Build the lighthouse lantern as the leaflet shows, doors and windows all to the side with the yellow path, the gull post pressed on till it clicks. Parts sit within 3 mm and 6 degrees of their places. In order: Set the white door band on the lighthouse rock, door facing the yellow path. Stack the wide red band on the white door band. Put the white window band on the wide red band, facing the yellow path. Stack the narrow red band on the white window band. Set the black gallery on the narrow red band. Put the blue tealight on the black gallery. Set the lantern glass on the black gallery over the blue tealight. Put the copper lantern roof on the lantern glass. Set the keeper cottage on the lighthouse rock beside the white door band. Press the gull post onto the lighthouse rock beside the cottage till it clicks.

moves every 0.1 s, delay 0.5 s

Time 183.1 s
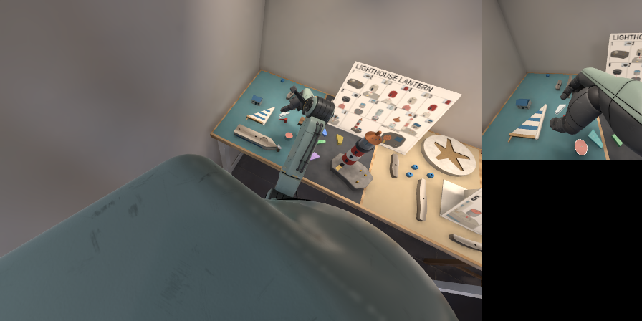C563 R553657402453580537563501577033t519520649i519592650m508553590r487548579e532651285 E553563

R491510521500498498500
R495505512500499499500
R499502507501499499500
R500501503
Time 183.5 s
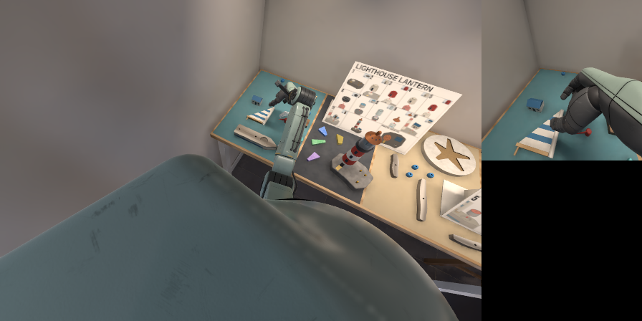C563 R542668422451582529553501585033t519520649i519592650m508553590r487548579e531643298 E553563

hold
R500500501
hold
hold
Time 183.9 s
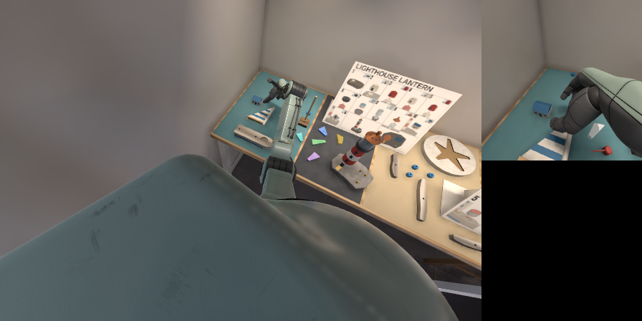C563 R537673432452584525548501588033t519520649i519592650m508553590r487548579e530636307 E553563

hold
R497505507t500502500i500498500
R492512514t500503500i500497500
R486521518t500505500i500496500
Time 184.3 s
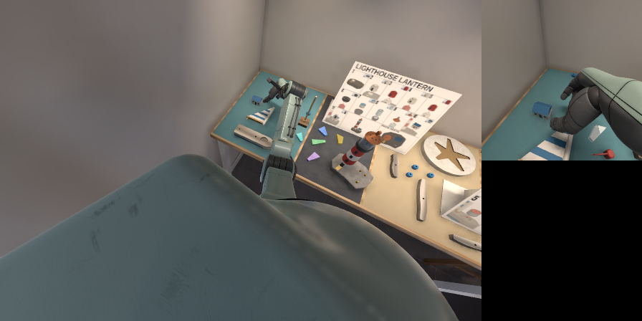C563 R536674433452584526547500588033t519520649i519592650m508553590r487548579e530636308 E553563

R481528518t500509499i501492499m500500498r500500498
R481527514t500501500i500497500m499500500r500500501
R484523509t500499500i500498500r500500501
R488518505t500501500i500497500m500500501
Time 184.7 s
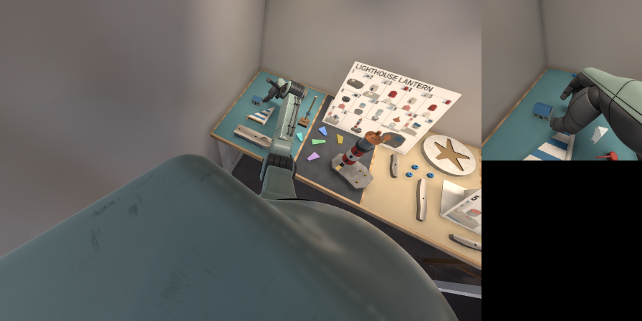C563 R535675436452584526547500588032t519521649i519591650m508553590r487548579e530635309 E553563

R491512504t500504500i500494500
R496507502
Rt500504500i501495500
Rt499500500i500498500
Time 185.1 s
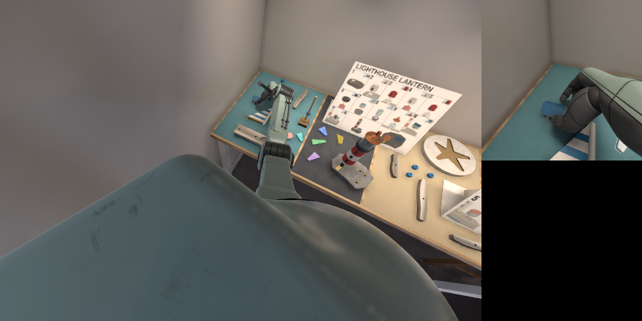C563 R527688443452584525547500588025t519526649i520586650m508552589r487548580e527627317 E553563

Rt500507499i501492498m500500499r500500499
Rt501514497i502485496m500500496r500500496
Rt502519495i503481494
Ri503482495m500500496r500500496
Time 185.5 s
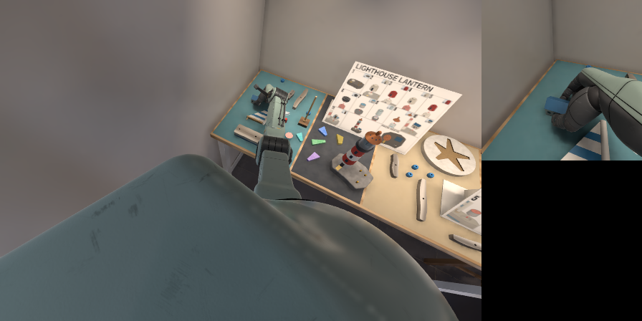C563 R525691444452584526547500588019t520529649i520582650m508552589r487548580e526625319 E553563

Rt502519495i503481495m500500496r500500497
R500498500m500500496r500500497
R504489499m500500496r500500497
R510478498500501501500m500500496r500501497
R521468497501502501500
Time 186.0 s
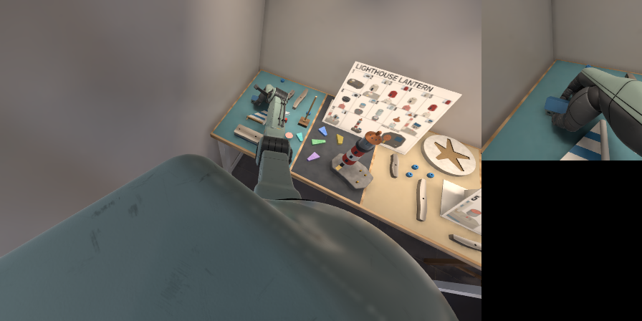C563 R525691444452584526547500588017t520530648i520579650m508552586r487548576e526625319 E553563

R532463494501502502500m500500497r500501497
R540461492501502502500
R545461491501503502500m500501498r500501498
R547464490501503502500
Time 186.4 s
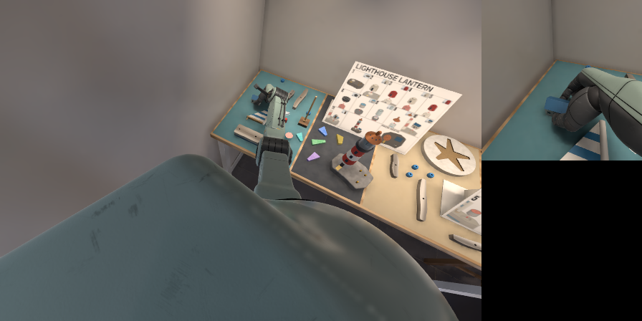C563 R525689444452584526548500588017t520530648i521579650m508553581r487549573e526626318 E553563

R548465489501503502500m500501499r500502499
R549467488501503502500
R550468487501504502500
R550470484500504502500
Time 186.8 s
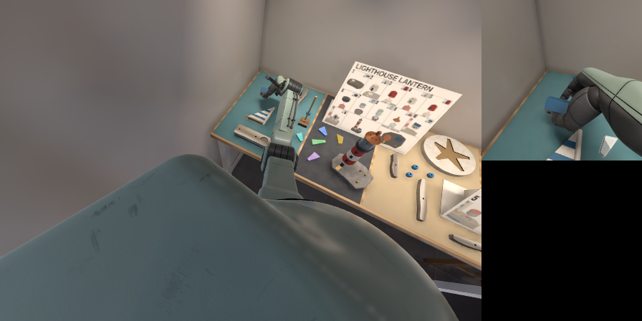C563 R538674442451583529551500586017t520530648i521579650m508553577r487550569e531629314 E553563

R550472481500504501500
R550475479501504501500
R549479476501504501500
R549482472500504500500
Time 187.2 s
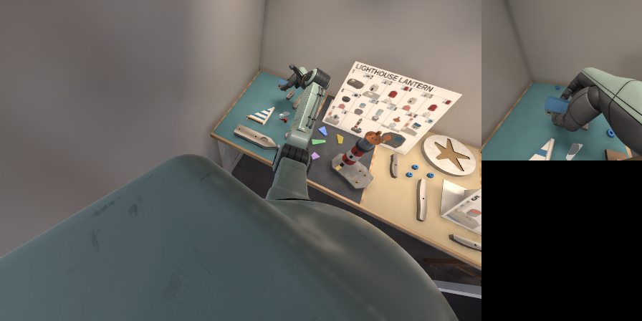C563 R559658437451581533555500583017t520530648i521579650m508554576r487552568e541627312 E553563

R549485469500504500500
R548489466500504500500
R548493464500504500500
R546497462500503500500
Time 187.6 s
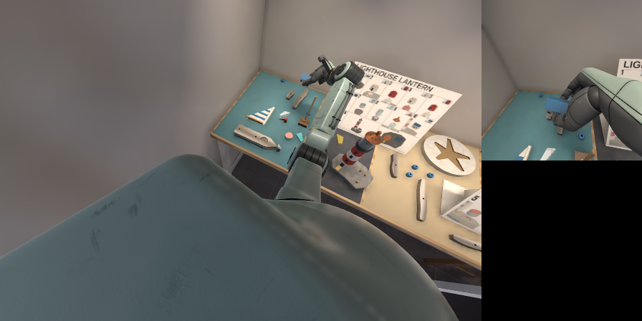C563 R582646429451579537560500580017t520530648i521579650m508554576r487552568e552624310 E553563

R544500460500503500500
R541504457499504500500
R537508455499504500500
R533512453499504499500
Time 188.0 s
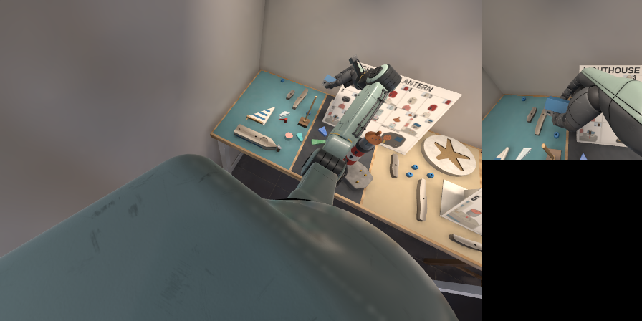C563 R604639416454579540565500576017t520530648i521579650m508554576r487552568e562623303 E553563

R530516451499504499500
R525520450499504499500
R522522450498504499500
R518525449498504499500
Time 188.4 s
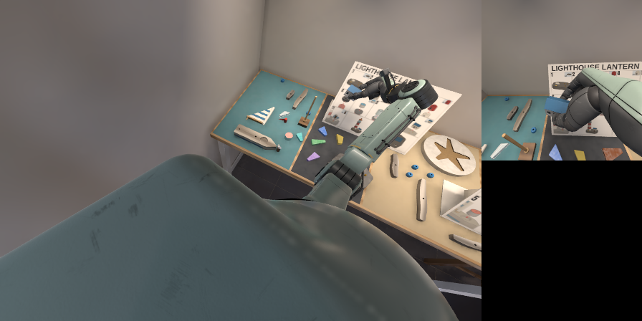C563 R624639398456579543570500572017t520530648i521579650m508554576r487552568e571624294 E553563

R514527449498504499500
R511529449498504499500
R509528450498504499500
R507527455498504499500
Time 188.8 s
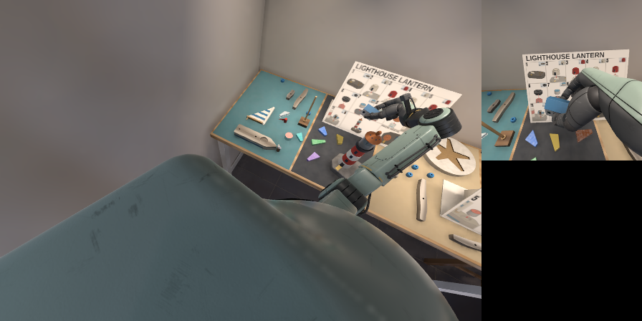C563 R638646377460580545574500567017t520530648i521579650m508554576r487552568e573631282 E553563

R505523463498503499500
R503517474498502499500
R501510484
R500506492t503519496
